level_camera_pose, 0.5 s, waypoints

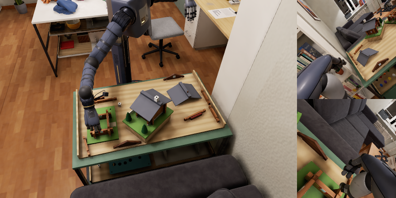R -297 1008 690, -5 100 0, 35 2 -94, 16, tips 15 31 124, 23 63 125, 6 63 125, -10 40 66, -22 39 59. L 287 765 1513, 2 97 -26, -8 26 96, 96, tips 15 12 123, 21 -106 124, 4 -106 125, -13 -107 122, -28 -104 102. Base. Camera 1144, 0 74 67, 100 1 0
R426752423495600500535502406016t500500500i500500500m500500500r500500500l500500500 L572691628502597474492526596096t500500500i500500500m500500500r500500500l500500500 B500500500

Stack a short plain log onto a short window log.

R418756414505600492471494405016i500499500m500499500r500501499
